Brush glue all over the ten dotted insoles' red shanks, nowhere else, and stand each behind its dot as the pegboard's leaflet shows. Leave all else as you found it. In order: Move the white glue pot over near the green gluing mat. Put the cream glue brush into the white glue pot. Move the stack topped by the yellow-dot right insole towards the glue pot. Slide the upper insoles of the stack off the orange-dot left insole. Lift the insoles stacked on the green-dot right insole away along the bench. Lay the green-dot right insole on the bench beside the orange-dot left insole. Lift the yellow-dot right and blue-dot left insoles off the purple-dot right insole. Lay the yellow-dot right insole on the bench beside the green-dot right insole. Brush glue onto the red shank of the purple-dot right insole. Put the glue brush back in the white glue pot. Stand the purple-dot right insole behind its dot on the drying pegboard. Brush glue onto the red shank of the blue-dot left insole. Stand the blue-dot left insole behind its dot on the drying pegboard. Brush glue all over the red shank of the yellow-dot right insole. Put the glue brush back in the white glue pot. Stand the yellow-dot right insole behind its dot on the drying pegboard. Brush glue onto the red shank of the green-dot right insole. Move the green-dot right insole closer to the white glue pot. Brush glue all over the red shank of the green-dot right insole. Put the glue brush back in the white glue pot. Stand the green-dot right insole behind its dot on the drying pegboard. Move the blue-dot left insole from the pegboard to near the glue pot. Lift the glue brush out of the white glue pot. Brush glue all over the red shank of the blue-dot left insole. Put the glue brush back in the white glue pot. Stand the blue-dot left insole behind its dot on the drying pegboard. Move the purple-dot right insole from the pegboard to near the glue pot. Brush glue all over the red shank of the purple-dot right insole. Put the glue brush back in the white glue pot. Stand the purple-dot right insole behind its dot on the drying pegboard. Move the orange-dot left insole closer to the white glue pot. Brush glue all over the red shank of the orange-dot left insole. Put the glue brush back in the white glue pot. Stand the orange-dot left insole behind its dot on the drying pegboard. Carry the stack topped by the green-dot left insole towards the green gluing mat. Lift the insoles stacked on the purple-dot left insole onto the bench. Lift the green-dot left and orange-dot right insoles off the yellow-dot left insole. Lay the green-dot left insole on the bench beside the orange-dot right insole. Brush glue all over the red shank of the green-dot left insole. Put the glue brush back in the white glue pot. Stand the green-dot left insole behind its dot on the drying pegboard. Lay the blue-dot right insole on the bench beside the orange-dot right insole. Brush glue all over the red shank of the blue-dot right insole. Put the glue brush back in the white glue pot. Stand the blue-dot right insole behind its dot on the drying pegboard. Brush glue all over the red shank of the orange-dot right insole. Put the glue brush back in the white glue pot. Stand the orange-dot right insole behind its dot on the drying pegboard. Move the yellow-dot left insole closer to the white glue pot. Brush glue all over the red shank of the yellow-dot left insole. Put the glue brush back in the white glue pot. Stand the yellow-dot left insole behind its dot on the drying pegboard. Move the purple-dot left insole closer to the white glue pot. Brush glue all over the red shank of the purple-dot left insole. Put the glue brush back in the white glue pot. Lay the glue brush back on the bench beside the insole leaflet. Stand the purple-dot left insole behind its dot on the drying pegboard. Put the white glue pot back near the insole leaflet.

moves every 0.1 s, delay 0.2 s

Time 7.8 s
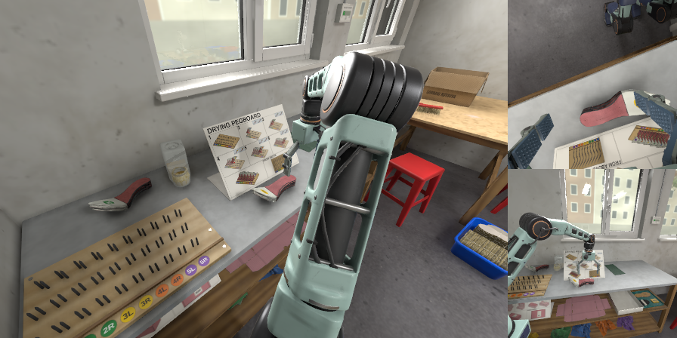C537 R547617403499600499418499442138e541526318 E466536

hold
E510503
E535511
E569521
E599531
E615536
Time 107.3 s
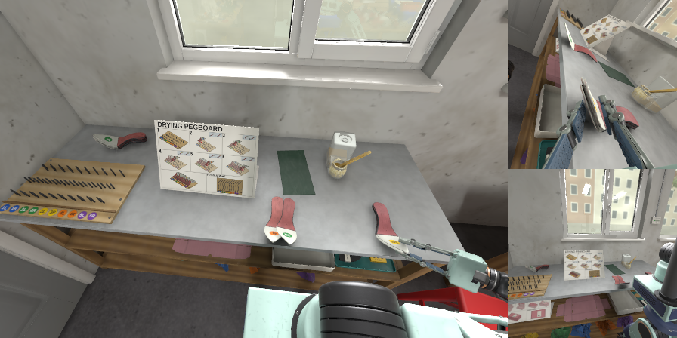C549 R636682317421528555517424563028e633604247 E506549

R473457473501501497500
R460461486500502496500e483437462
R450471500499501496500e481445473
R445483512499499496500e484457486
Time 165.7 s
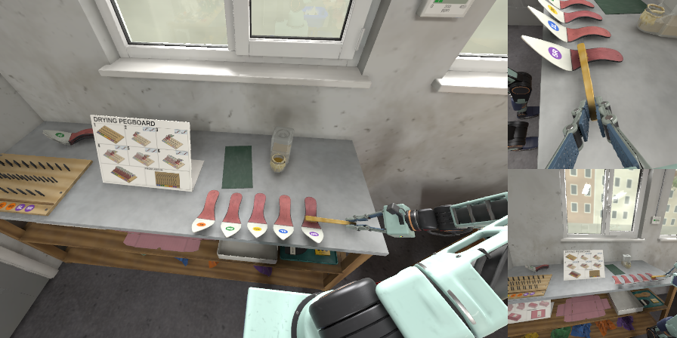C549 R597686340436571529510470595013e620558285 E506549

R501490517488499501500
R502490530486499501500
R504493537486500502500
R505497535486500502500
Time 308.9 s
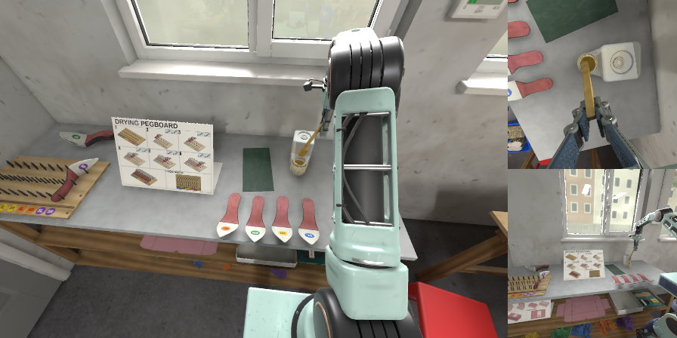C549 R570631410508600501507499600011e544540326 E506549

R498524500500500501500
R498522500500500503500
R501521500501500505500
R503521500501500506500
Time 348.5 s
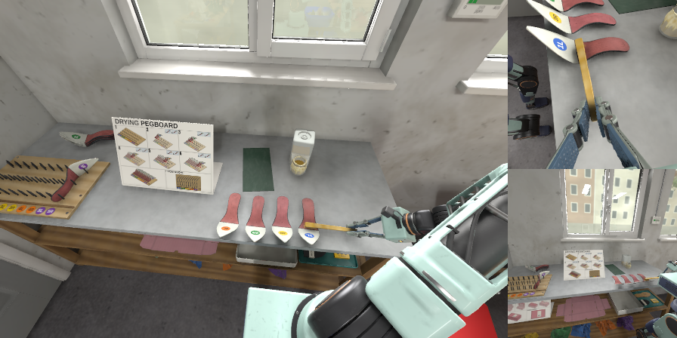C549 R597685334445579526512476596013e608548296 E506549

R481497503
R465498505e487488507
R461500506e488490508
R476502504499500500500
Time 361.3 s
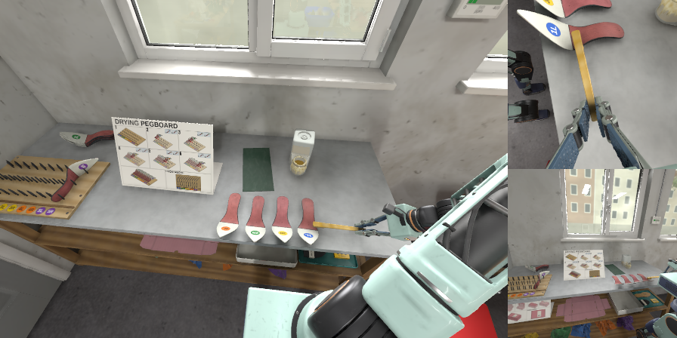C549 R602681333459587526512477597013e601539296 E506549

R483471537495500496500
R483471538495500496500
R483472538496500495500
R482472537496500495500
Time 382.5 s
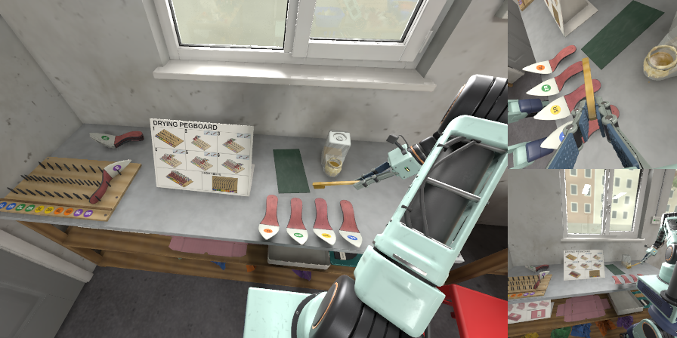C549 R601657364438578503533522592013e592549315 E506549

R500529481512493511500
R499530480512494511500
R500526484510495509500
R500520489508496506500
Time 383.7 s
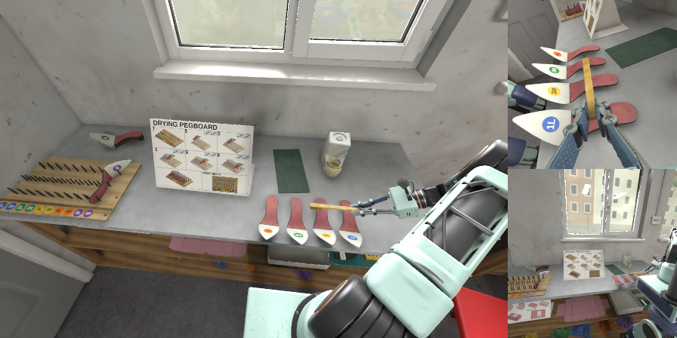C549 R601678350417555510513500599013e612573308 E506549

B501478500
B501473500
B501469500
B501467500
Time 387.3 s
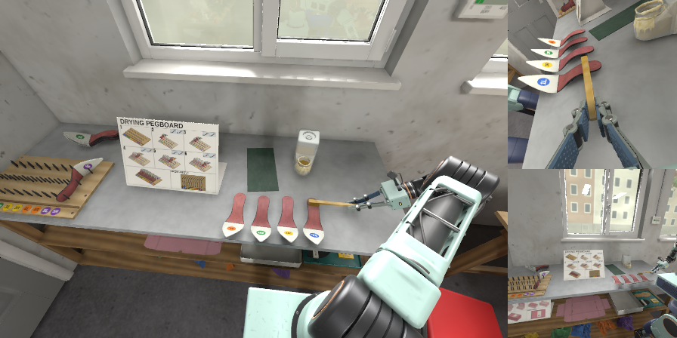C549 R602685360416555499512520597013e609591315 E506549

R502504515501500500500
R502502513504500499500
R500496500508501499500
R498490484512501498500
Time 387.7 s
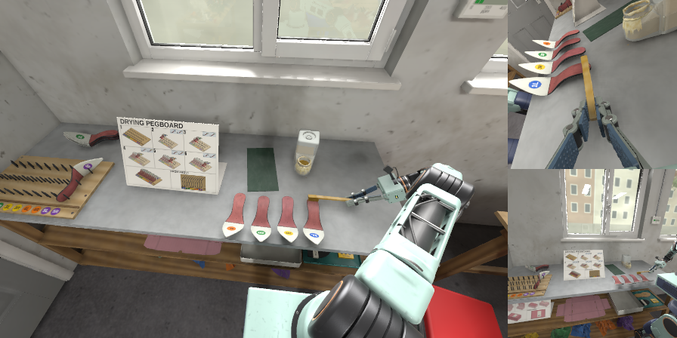C549 R603687366417555498512521597013e607601317 E506549

R497489467514500498500
R495492457514499498500
R495498460514499497500
R495503467514499497500
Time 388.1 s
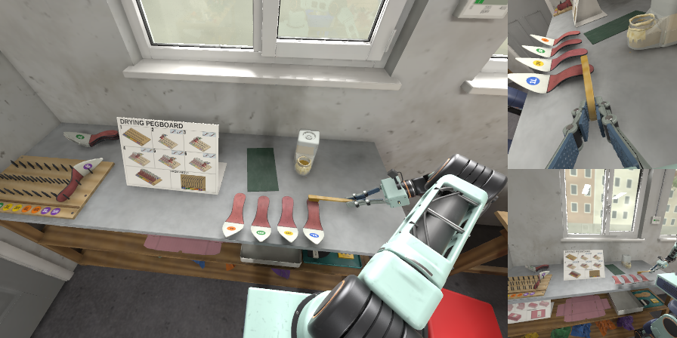C549 R603684361418557509513504599013e611585313 E506549

R496505475513499498500
R498505480512500498500
R499505483510500498500
R498504484508500498500
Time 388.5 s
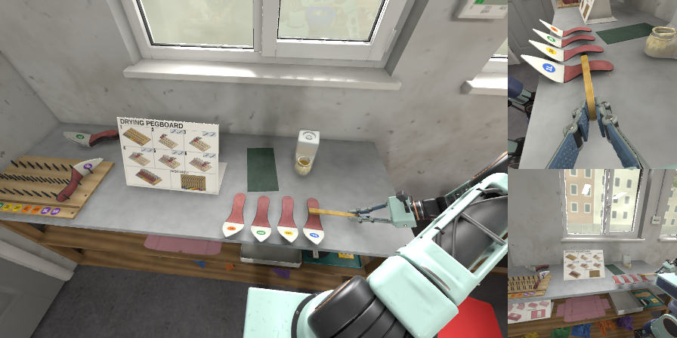C549 R601684348420557520513484598013e616572302 E506549

R498504484504500498500
R497503484500500498500
R497503486495500499500
R498501491491500501500
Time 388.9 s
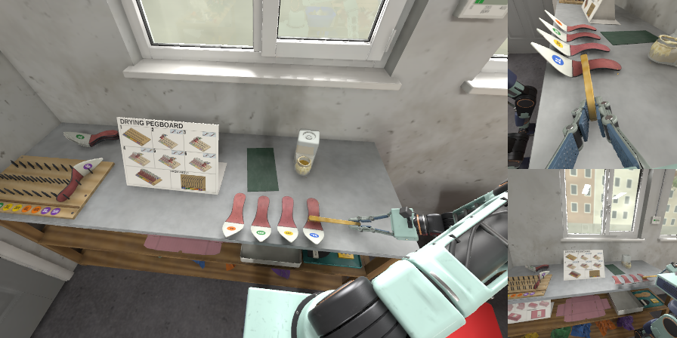C549 R600686339422556528513470595013e620570295 E506549

R501496503489499502500
R504492516488499503500
R504491528487500503500
R504493536486500503500
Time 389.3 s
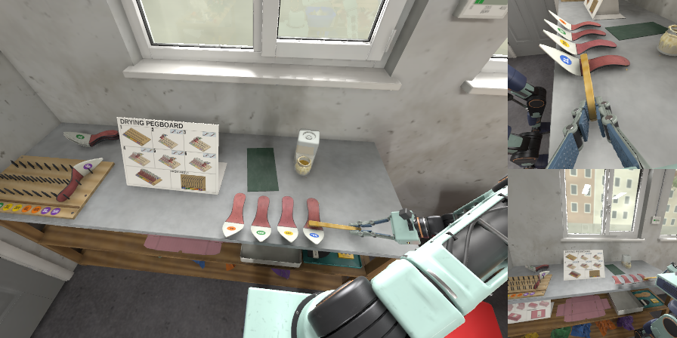C549 R599686336422558522513481597013e618568298 E506549

R504497536486500502500
R504501531487500502500
R504503526487501501500
R503504522488501501500
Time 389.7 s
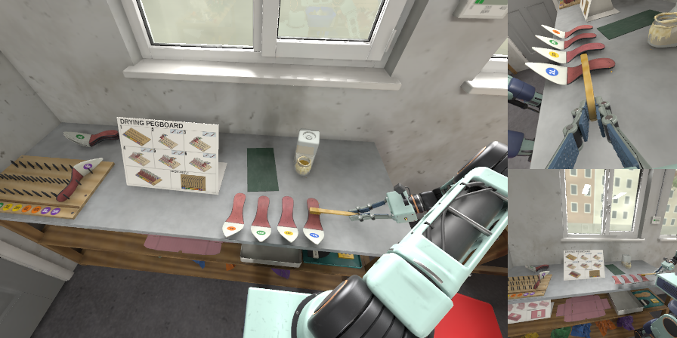C549 R601683350419559508512502599013e612575309 E506549

R502504519492501500500
R501504517496500500500
R502504516498500500500
R502504516
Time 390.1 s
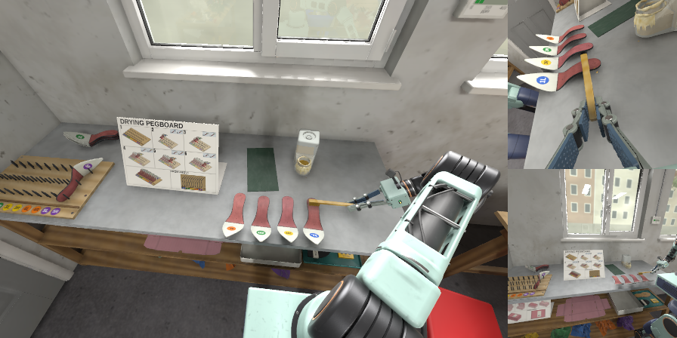C549 R602685360419558498512520597013e608588316 E506549

R502504516502501499500
R502502513505500499500
R500496499509500499500
R498491483512501498500
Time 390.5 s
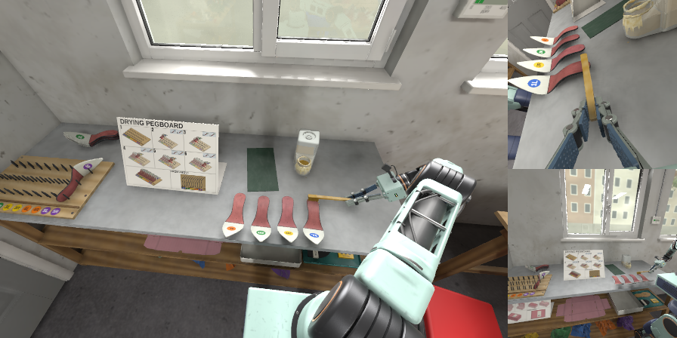C549 R603687367419559497512521597013e607597318 E506549

R496489467514501497500
R495492457514500498500
R495498460514499498500
R496503469513499498500
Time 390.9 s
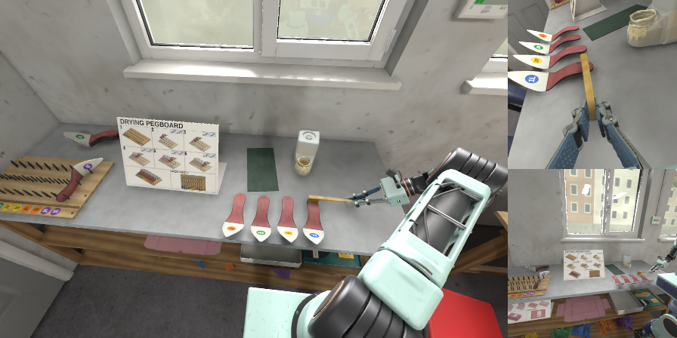C549 R602684361421561509514504599013e610581314 E506549

R498503484508499499500
R500501495
hold
hold
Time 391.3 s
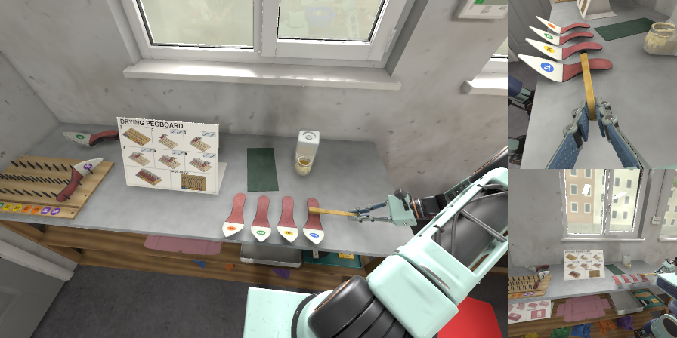C549 R601684348422560520513485598013e615570304 E506549

R499502492505500499500
R498504485509500498500
R498504482510501498500
R498504483508500498500
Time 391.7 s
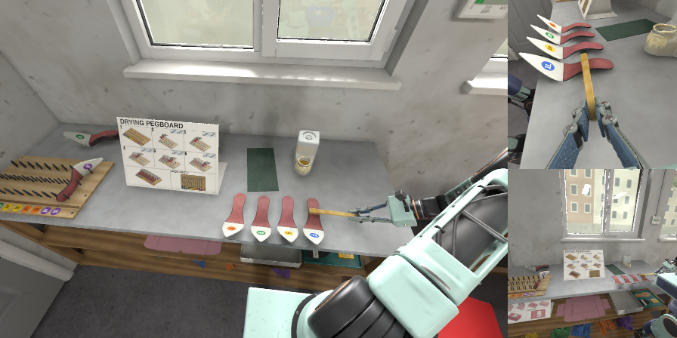C549 R601684347423560521512483598013e615570302 E506549

R498504484505500498500
R497503485501500498500
R497502486495500499500
R498501490490500501500
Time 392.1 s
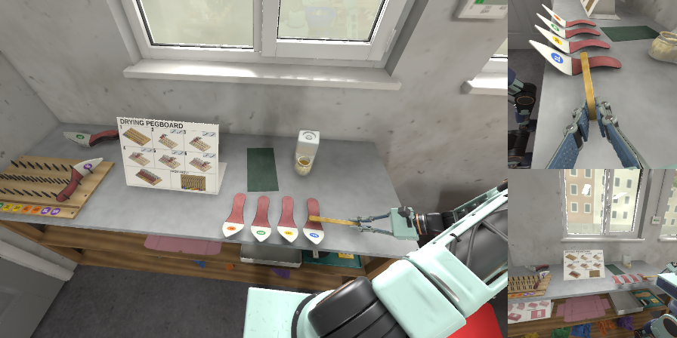C549 R600686339425559529513470595013e619567295 E506549

R500497503489499502500
R503492516488499503500
R505490529487500503500
R505493536487500502500
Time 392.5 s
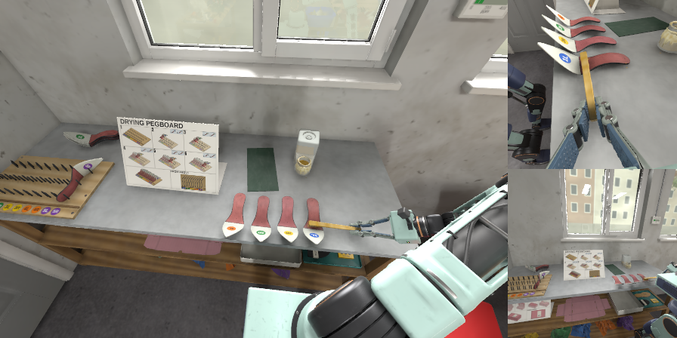C549 R599686336424562522513481597013e616565298 E506549

R504497536486500502500
R503501531486501502500
R503503525488501501500
R503504522489500501500
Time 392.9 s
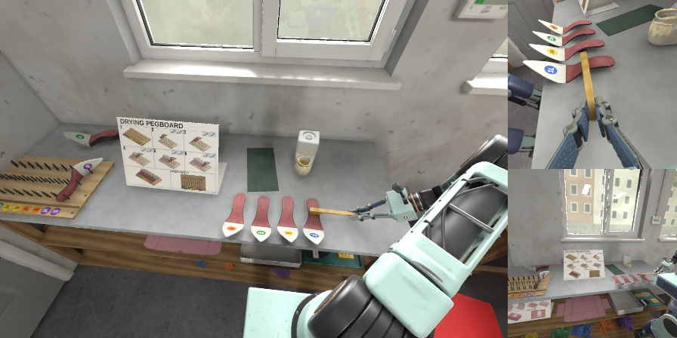C549 R601683350422562508512503599013e610572310 E506549

R503504519491500500500
R502505518495500500500
R502504517
R502504516
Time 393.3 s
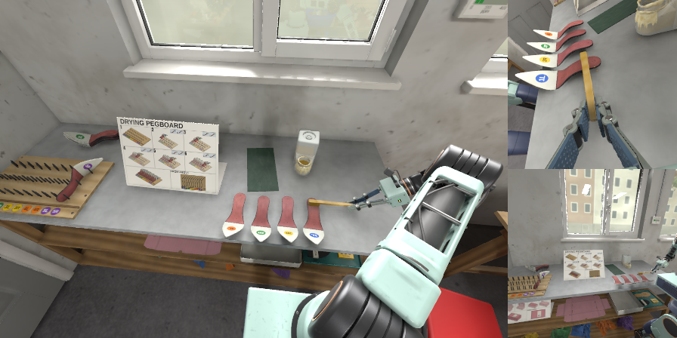C549 R602685360422562497512520597013e607585317 E506549

R502503515502501499500
R502502513504501499500
R500496500508500498500
R498491483512500498500
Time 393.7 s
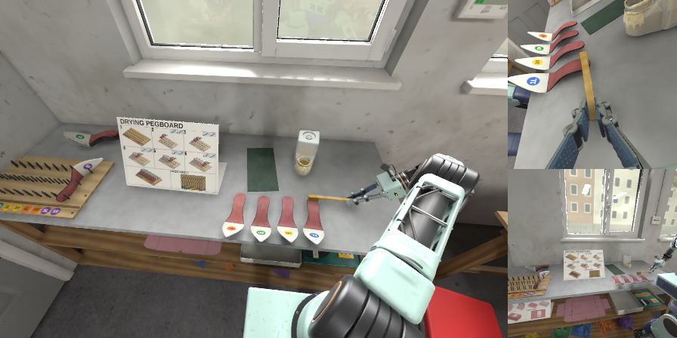C549 R603686367422562496512521597013e606593319 E506549

R497489467514500498500
R495492457514500498500
R494498460514500498500
R495503467514499497500e511478476
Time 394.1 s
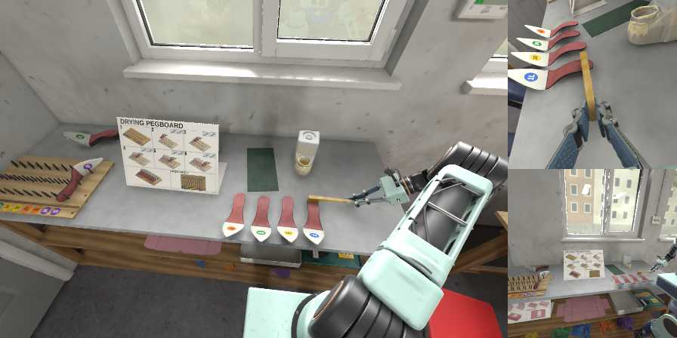C549 R603684361424564507513504599013e608578314 E506549

R497506475513499497500e509487480
R498505481511499498500
R498504483510500498500
R498504484508500498500
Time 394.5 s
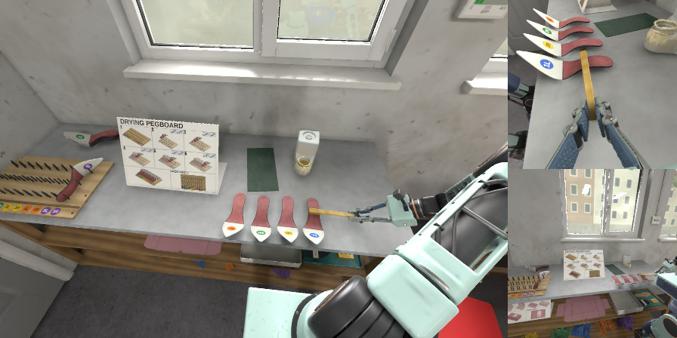C549 R601684346426564522513482598013e613565303 E506549

R498504484504500498500
R498504485
R498503487495500500500
R498501491491500501500
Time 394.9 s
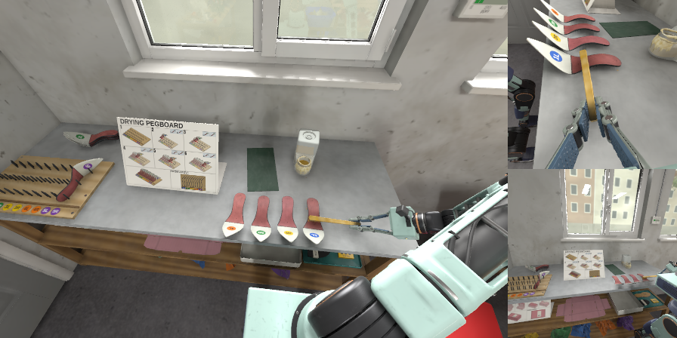C549 R600686339428563529512470595013e617563296 E506549

R500496502489500502500
R503491516488500503500
R505491528487499502500
R505493536486499502500
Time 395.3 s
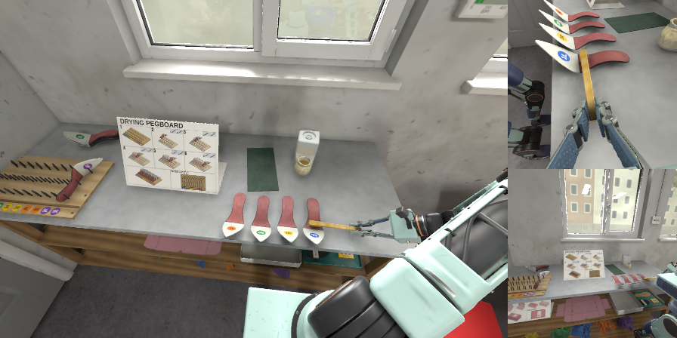C549 R599686336427565523513481597013e615562299 E506549

R504497536486500502500
R503501531487501502500
R503503527487501501500
R503504522488501501500
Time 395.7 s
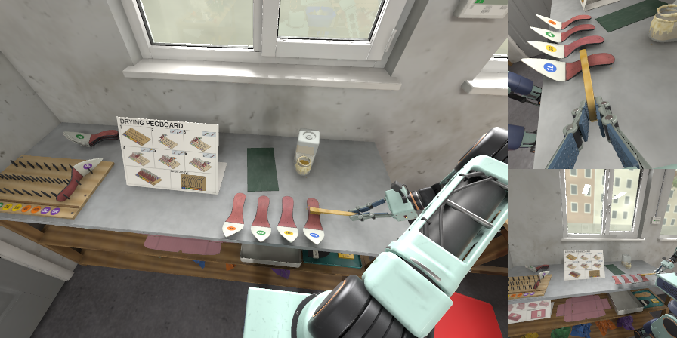C549 R601683350425566507512502599013e608569311 E506549

R502504519492500500500
R502504517496500500500
R502504517
R502504516
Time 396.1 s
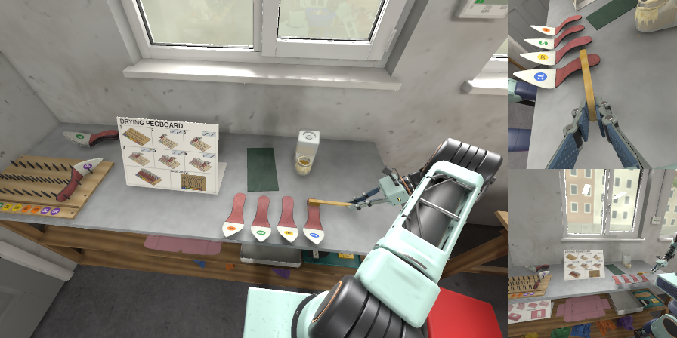C549 R602684360424565496512520597013e605581319 E506549

R502504515502500499500
R502503512504500499500
R500496500508501498500
R499490484512501498500
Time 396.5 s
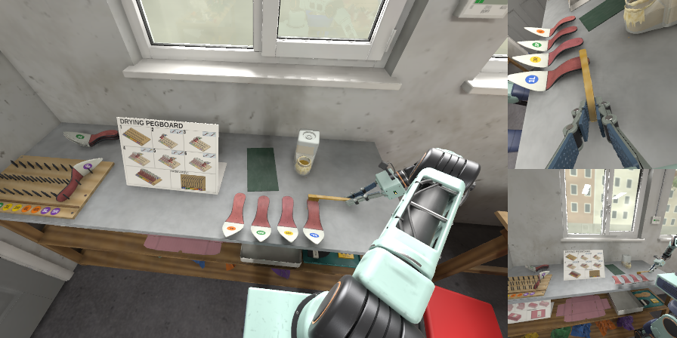C549 R603686367425565495512521597013e604589321 E506549

R497488466514500498500
R494492456514500498500
R494498460514499498500
R496504468514499498500
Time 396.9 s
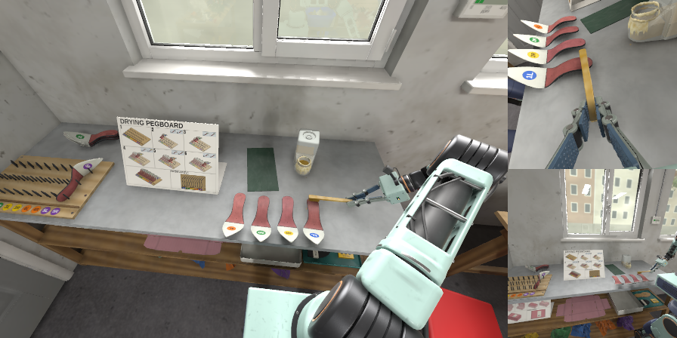C549 R603683361427568507513504599013e606574315 E506549

R497506476513499498500
R498505480511500498500
R498504483509500498500
R498504484508500498500
